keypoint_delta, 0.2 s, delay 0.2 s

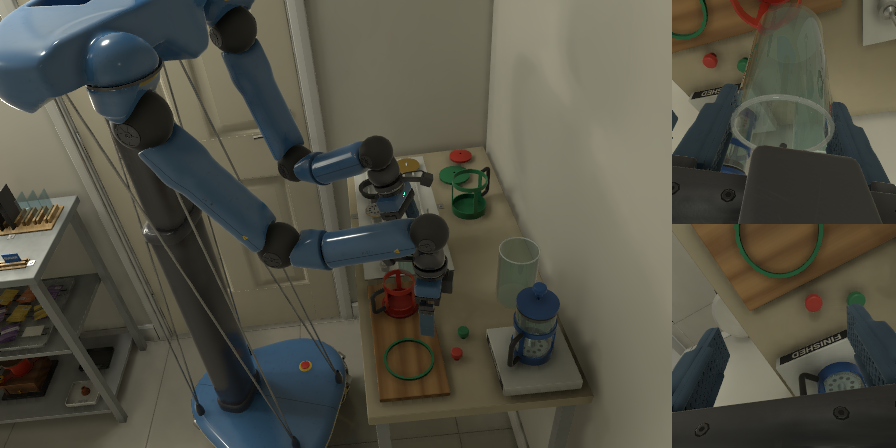R 89 944 826, 0 100 0, 27 0 96, 94. L 66 897 1039, 28 95 -13, 43 0 90, 72. Base. Camera 1136, -8 63 77, 99 12 0

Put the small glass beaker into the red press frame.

R500500500500500500500500500 L455514523495501486496500508 B500500500
